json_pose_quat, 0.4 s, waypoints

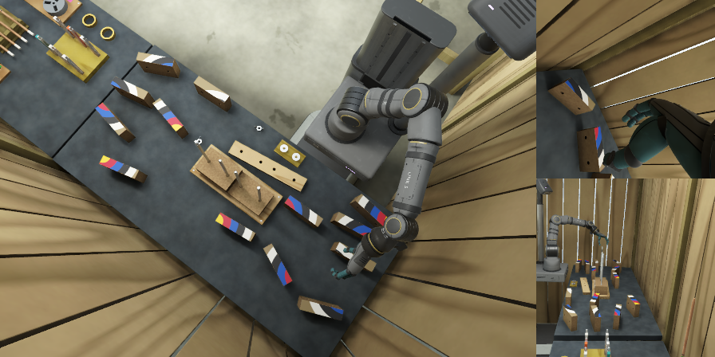R 486 225 280, 17 -34 -92, 98 12 14, 55, tips 13 6 105, 18 73 105, 4 73 105. Base. Camera 579 31 1296, -16 -11 -98, -60 80 0
{"arm": {"position": [0.486, 0.225, 0.280], "rotation": [0.182, 0.661, 0.725, -0.069], "gripper": 0.055, "thumb": [0.013, 0.006, 0.105], "index": [0.018, 0.073, 0.105], "middle": [0.004, 0.073, 0.105]}, "base": [0.000, 0.000, 0.000]}

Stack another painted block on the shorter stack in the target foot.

{"arm": {"position": [0.607, 0.269, 0.154], "rotation": [0.273, 0.557, 0.766, -0.166], "thumb": [0.013, 0.005, 0.105], "index": [0.018, 0.072, 0.105]}}
